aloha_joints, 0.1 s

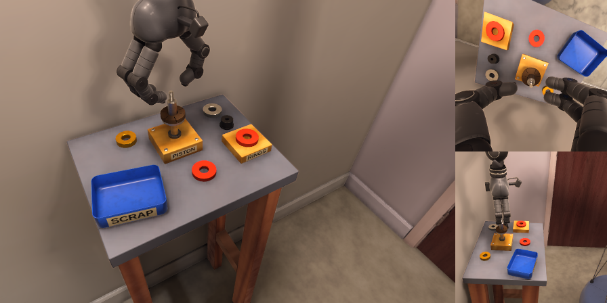R joints 118 15 -117 87 -72 27 70, 836 -19 141, 0 0 -100, 0 100 0, 48, tips 0 -36 159, 15 34 160, -15 35 160. Torso joints 598. Camera 428 280 476, 47 -54 -70, -72 -69 5
[2.054, 0.264, -2.049, 1.527, -1.253, 0.478, 1.223, 0.31, 0.000, -0.036, 0.159, 0.015, 0.034, 0.160, -0.015, 0.035, 0.160, 0.598]

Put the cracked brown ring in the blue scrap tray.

[2.020, 0.267, -2.052, 1.533, -1.238, 0.446, 1.232, 0.31, 0.000, -0.036, 0.159, 0.015, 0.035, 0.160, -0.015, 0.035, 0.160, 0.598]
